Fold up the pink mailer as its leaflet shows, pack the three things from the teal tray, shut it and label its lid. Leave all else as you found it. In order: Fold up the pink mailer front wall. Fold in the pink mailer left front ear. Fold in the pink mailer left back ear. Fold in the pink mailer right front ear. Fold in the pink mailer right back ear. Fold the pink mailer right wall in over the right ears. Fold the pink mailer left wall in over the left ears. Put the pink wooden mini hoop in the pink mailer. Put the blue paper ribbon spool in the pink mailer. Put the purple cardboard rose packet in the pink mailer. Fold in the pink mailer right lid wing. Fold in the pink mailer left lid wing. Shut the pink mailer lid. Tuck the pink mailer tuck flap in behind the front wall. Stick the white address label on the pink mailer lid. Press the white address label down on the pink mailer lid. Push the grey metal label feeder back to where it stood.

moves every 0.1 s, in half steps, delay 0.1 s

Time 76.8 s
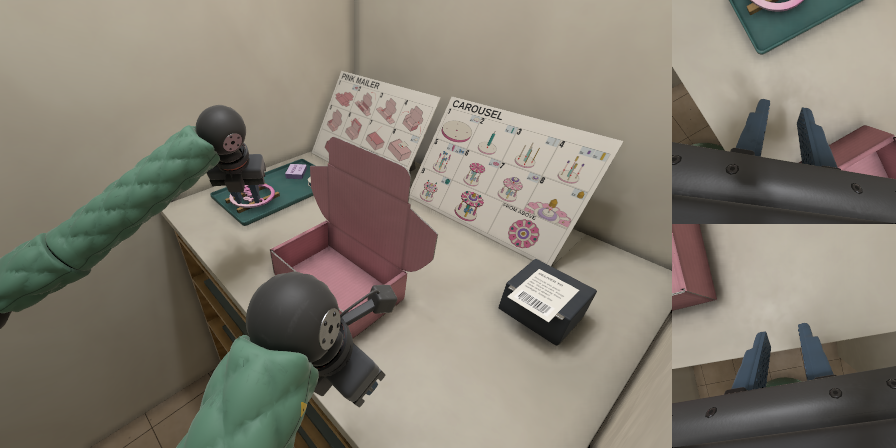C536 R505617327532591528566500425030e436606203 L441612440497593537600500507030e346607353

L425506565500462500500
L428510574500462500500e506494526
L434514582501462502500e510490535
L450520591501468502500e520486544
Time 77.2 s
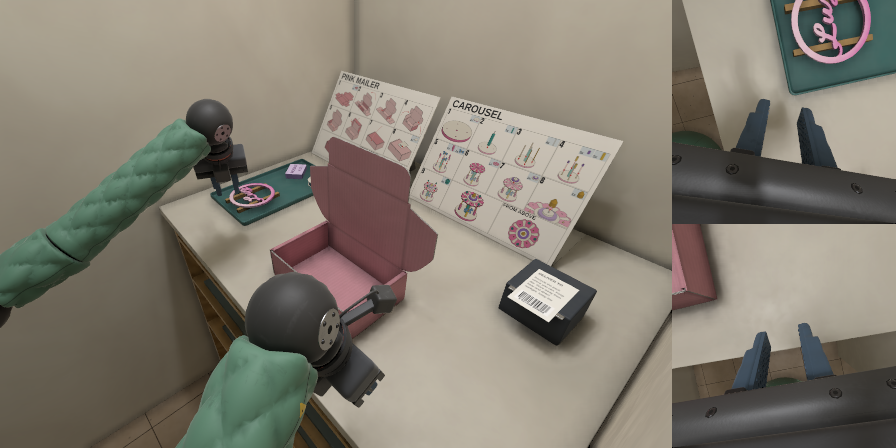C536 R504617327532591528566500425030e436606203 L426614454487593535594500534030e346606356

L466526598502474499500e529482551
L484530601502480499500e535478559
L497530596502486499500
L500518560
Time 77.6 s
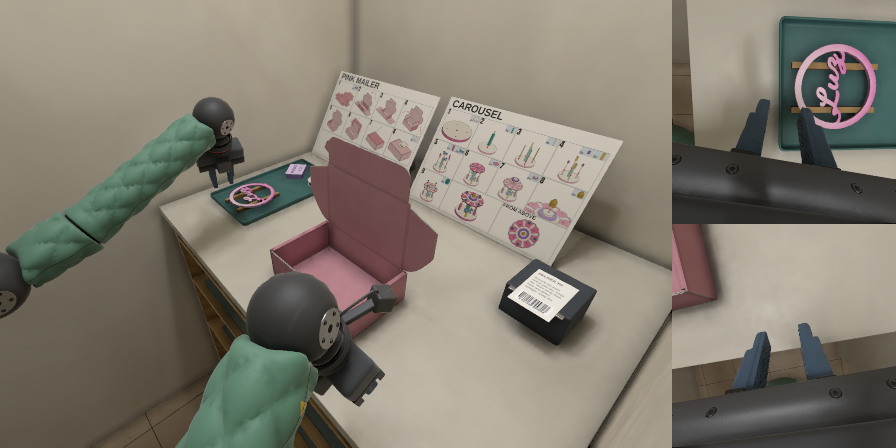C536 R504617328532591528566500425030e436606203 L420619473481593532587500550030e350604364

R499498496 L500504522500498500500
hold
hold
hold
